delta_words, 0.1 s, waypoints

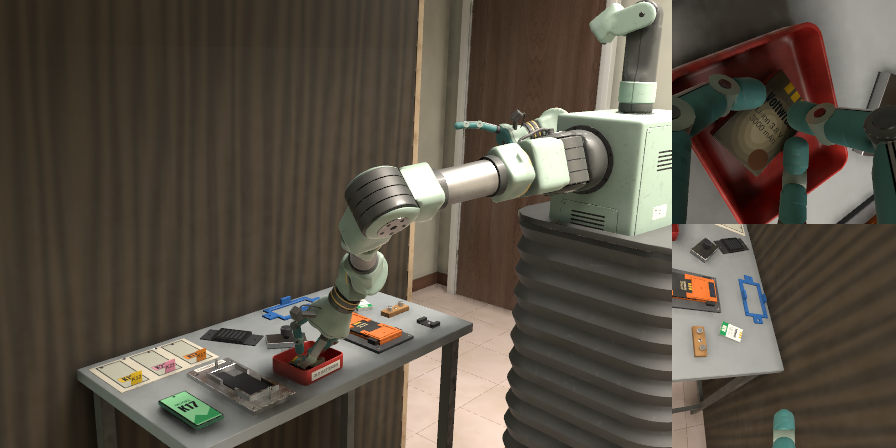R 342 258 1723, -92 33 -22, -27 -13 95, 142, tips 0 -82 147, 71 41 147, -71 41 147. L -57 609 1312, -49 84 25, -75 -54 38, 26, tips 0 11 141, 25 -7 145, -25 -4 145. Camera 648, 0 25 97, 100 -1 0

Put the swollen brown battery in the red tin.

R right 1 tipaway 0 L right 1 down 8 ccw 1 close 15t500500499i478504491m521505492
